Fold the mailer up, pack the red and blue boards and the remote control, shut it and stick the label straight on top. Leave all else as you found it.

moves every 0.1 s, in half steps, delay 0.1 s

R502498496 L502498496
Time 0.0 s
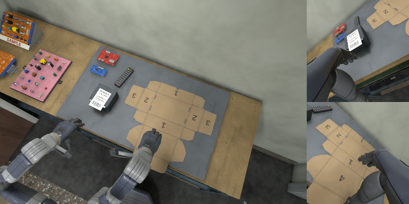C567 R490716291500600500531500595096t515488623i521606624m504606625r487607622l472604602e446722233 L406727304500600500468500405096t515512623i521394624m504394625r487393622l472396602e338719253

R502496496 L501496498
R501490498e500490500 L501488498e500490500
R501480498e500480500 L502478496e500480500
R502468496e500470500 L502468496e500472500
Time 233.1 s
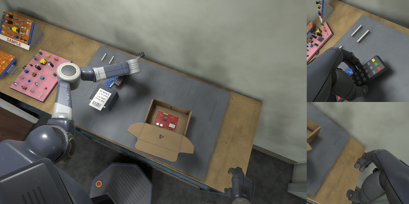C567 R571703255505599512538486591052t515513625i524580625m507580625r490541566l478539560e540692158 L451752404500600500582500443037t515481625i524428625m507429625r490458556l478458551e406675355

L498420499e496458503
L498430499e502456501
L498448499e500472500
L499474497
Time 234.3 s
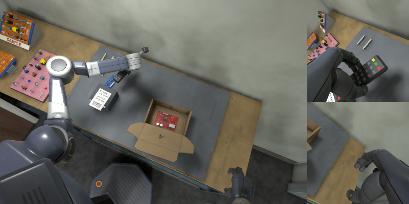C567 R571703255505599512538486591052t515513625i524580625m507580625r490541566l478539560e540692158 L459735396500600500570500429037t515481624i524428625m507429625r490457556l478458551e405666355

L555498442500536500500
L555498442500534500500
L554498444500534500500
L554498444500536500500e529494501
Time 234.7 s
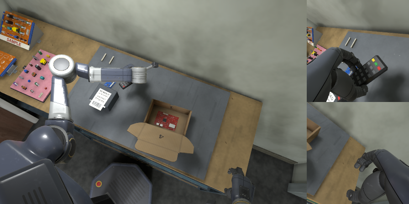C567 R571703255505599512538486591052t515513625i524580625m507580625r490541566l478539560e540692158 L472734383500600500549500413037t515481624i524428625m507429625r490457556l478458551e409665355

L555498442498536499500e529494501
L553498441498534499500e529498501
L554500444500534500500e529498501
L554500444500536500500e534500499
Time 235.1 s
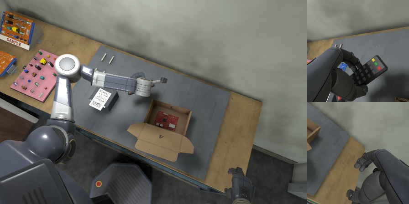C567 R571703255505599512538486591052t515513625i524580625m507580625r490541566l478539560e540692158 L484734370500600500523500403037t515481624i524428625m507429625r490457556l478458551e416664355

L554498444501536498500e532498498
L552498443501534498500e535498497
L552498443498534499500e538502496
L554498444498536499500e538500494
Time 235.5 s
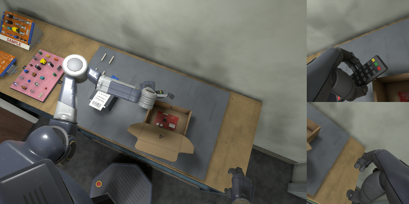C567 R571703255505599512538486591052t515513625i524580625m507580625r490541566l478539560e540692158 L496734358500600500496500400037t515481624i524428625m507429625r490457556l478458551e424664354

L554498444500536500500
L552498443500534500500t503485497m499506498
L554500444501534498500
L553506446501534498500e537506491
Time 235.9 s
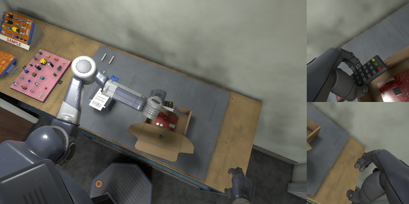C567 R571703255505599512538486591052t515513625i524580625m507580625r490541566l478539560e540692158 L509734345500600500470500405037t516481624i524428625m506429625r490457556l478458551e432665352

L547516449500532500500e538508490
L531538464498522499500e531522491
L516560481498512499500e521534494
Re503498504 L503570493e515540496
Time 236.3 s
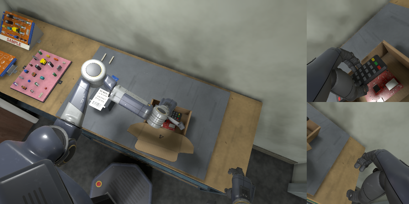C567 R571703255505599513538486591052t515513625i524580625m507580625r490541566l478539560e540692158 L518741336500600500451500413037t517481624i523427625m506429625r490457556l478458551e439669350

L498570499e512544494
L497564501501500498500t500485497e510542494
L496556500e507532495
L496540498
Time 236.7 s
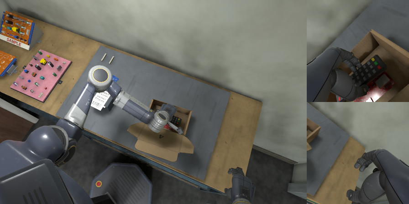C567 R571703255505599512538486591052t515513625i524580625m507580625r490541566l478539560e540692158 L519756336500600500450500413037t516481624i523427625m506429625r490457556l478458551e441677349

L498526499
L498512499
hold
hold
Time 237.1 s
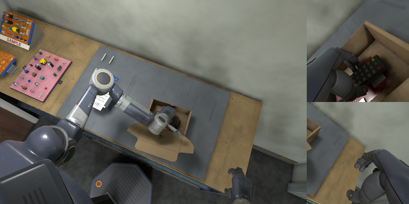C567 R571703255505599513538486591052t515513625i524580625m507580625r490541566l478539560e540692158 L519761335500600500450500413037t516481624i523427625m506429625r490457556l478458551e442680349

Lt501489498i500506499m500504499
Lt500496500i500502500m500501500
Lt500501500i500499500m500499500
Lt500502500i500498500m500498500
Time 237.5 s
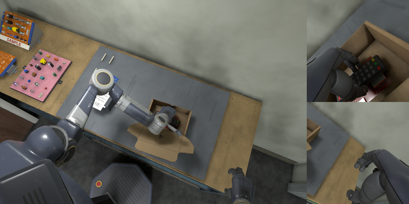C567 R571703255505599513538486591052t515513625i524580625m507580625r490541566l478539560e540692158 L519761335500600500450500413039t515482625i524427625m506428625r490457556l478458551e442680349

Lt500503500i500497500m500497500
Lt500504500i500496500m500496500
Lt500503500i500496500m500495500r500502504l500501504
Lt500501500r500501503l500501503
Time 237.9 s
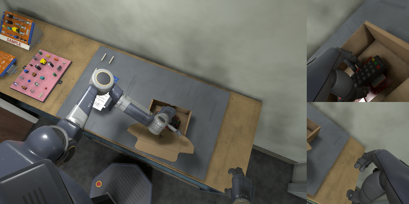C567 R571703255505599513538486591052t515513625i524580625m507580625r490541566l478539560e540692158 L519761335500600500450500413047t515486625i524422625m506424625r490457557l478459551e442680349

Lr500502507l501502506
Lr500501504l500500503
Lr500500504l500500503
Lr500500502l500500502
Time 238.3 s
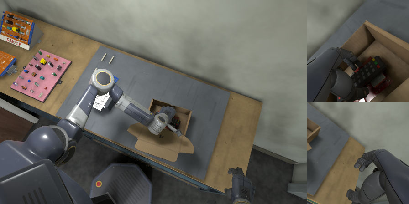C567 R571703255505599513538486591052t515513625i524580625m507580625r490541566l478539560e540692158 L519761335500600500450500413049t515486625i524421625m506422625r490459563l478460557e442680349

L497496501r500500502
L497476501r500500502
L497452501r500500502l500500501
L498428499r500501501e492456507
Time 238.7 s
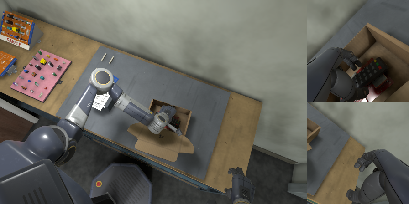C567 R571703255505599513538486591052t515513625i524580625m507580625r490541566l478539560e540692158 L519756336500600500450500413049t515485625i524421625m506422625r490459565l478460558e441677350

L496412500r500501501e492444507
L496414498e492452503
L498430499l501501501e496464500
L498460499
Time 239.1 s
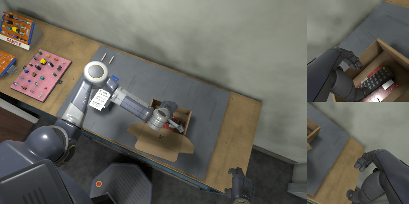C567 R571703255505599513538486591052t515513625i524580625m507580625r490541566l478539560e540692158 L519739335500600500450500413049t515485625i524421625m506422625r490460566l478460559e439667351

L497486501
hold
hold
hold
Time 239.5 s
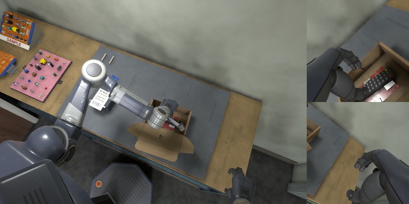C567 R571703255505599512538486591052t515513625i524580625m507580625r490541566l478539560e540692158 L519737336500600500450500413049t515485625i524421625m506422625r490460566l479461560e438666351

hold
Lt500501500i500499500
Lt500506501i498492502m499509497
Lt500516501i495482501m499526480
Lt500522499i493478499m500533461
Lt500520497i494482496m501523456
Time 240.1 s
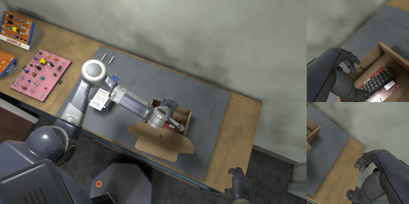C567 R571703255505599513538486591052t515513625i524580625m507580625r490541566l478539560e540692158 L519737336500600500450500413057t515496626i521408627m505441613r490460566l479461560e438666351

Li496490497m501509470
Lm501501488
Lm500501496
Lt500501500
